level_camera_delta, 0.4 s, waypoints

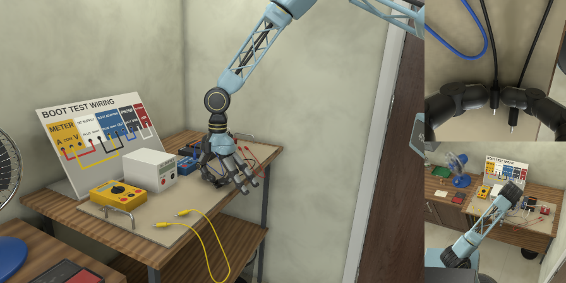R 18 440 885, 0 100 -7, 85 -3 -53, 12, tips 0 -20 158, 30 125 156, 0 16 160, -30 119 162. Base. Camera 452, 0 32 95, 100 0 0

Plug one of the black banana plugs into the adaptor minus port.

R500492500500500500488t500505500i500500500m500494500r500506494 B500500500
